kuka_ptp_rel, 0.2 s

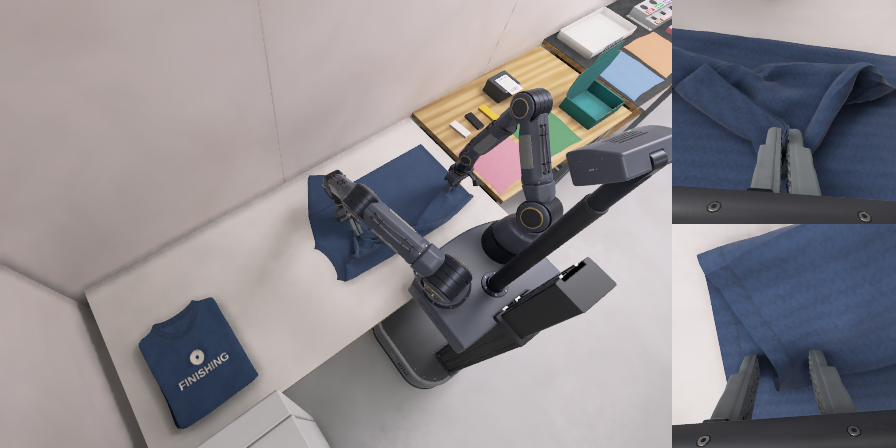R joints -1 47 -16 116 -29 16 18, 392 -247 17, 0 0 -100, -1 100 0, 40. L joints 11 76 6 58 -23 99 12, 431 225 32, -79 0 -61, 0 100 1, 4. Torso joints 573. Base. Camera -42 714 1355, 37 -29 -88, -56 -83 4

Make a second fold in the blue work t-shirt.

R: PTP_REL {A1 0.00, A2 0.05, A3 0.04, A4 0.04, A5 0.02, A6 -0.05, A7 0.01}
R: GRIP(0.2)
L: GRIP(0.6)
